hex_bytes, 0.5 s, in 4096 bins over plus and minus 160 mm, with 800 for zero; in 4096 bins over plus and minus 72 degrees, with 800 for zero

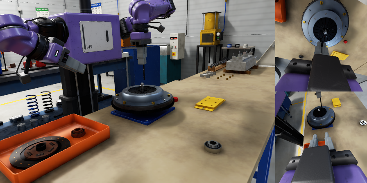R -195 97 636, 53 53 66, 78 0 -62, 26. L 14 118 875, 0 100 0, 51 0 86, 5. Base. Camera 361, -1 28 96, 100 5 0

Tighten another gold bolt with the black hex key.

800800800800800800B7EC7CB938858017F88A0FFF800800800
